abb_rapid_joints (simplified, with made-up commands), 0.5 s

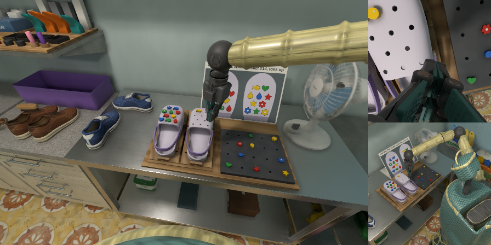R joints 120 16 70 105 -64 -73 -81, 628 123 203, 1 0 -100, -31 -95 -1, 0. Torso joints 659. Base. Camera 127 32 614, 68 29 -67, 39 -92 0
MoveAbsJ [120.5,15.9,70.2,105.3,-64.1,-73.1,-81.3], v10, fine, tool0;
g_MoveTo 0.0;
Set_torso [659.3];
Set_base [0.0,0.0,0.0];

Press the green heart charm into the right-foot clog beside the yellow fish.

MoveAbsJ [127.2,22.1,59.9,120.8,-64.7,-62.9,-33.6], v300, fine, tool0;
g_MoveTo 35.0;
Set_base [0.1,0.0,0.0];
